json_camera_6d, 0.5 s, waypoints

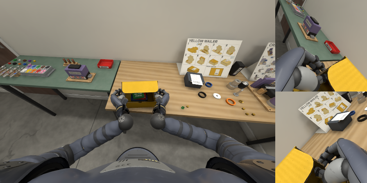R 122 -5 589, -34 -51 79, 93 -29 22, 6, tips 16 37 123, 18 59 124, 3 58 125, -12 54 121, -28 57 109. L -96 -2 583, 29 -53 79, 95 25 -18, 0, tips 16 -42 123, 22 -55 125, 5 -55 125, -12 -53 120, -27 -54 110. Base. Head 0 52. Camera 1448, 0 -62 -79
{"right": {"position": [0.122, -0.005, 0.589], "rotation": [-0.112, -0.811, -0.574, 0.932, -0.286, 0.222], "gripper": 0.006, "thumb": [0.016, 0.037, 0.123], "index": [0.018, 0.059, 0.124], "middle": [0.003, 0.058, 0.125], "ring": [-0.012, 0.054, 0.121], "little": [-0.028, 0.057, 0.109]}, "left": {"position": [-0.096, -0.002, 0.583], "rotation": [0.097, -0.810, -0.578, 0.952, 0.246, -0.184], "gripper": 0.000, "thumb": [0.016, -0.042, 0.123], "index": [0.022, -0.055, 0.125], "middle": [0.005, -0.055, 0.125], "ring": [-0.012, -0.053, 0.120], "little": [-0.027, -0.054, 0.110]}, "base": [0.000, 0.000, 0.000], "head": [0.000, 0.909]}

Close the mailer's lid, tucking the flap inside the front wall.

{"right": {"position": [0.123, -0.005, 0.589], "rotation": [-0.112, -0.812, -0.572, 0.932, -0.286, 0.223], "gripper": 0.022, "thumb": [0.015, 0.028, 0.124], "index": [0.021, 0.065, 0.126], "middle": [0.003, 0.066, 0.125], "ring": [-0.012, 0.066, 0.122], "little": [-0.028, 0.068, 0.109]}, "left": {"position": [-0.095, -0.001, 0.587], "rotation": [0.101, -0.817, -0.567, 0.949, 0.250, -0.191], "gripper": 0.000, "thumb": [0.019, -0.067, 0.109], "index": [0.020, -0.038, 0.117], "middle": [0.004, -0.048, 0.121], "ring": [-0.012, -0.052, 0.120], "little": [-0.028, -0.054, 0.110]}, "base": [0.000, 0.000, 0.000], "head": [-0.001, 0.908]}
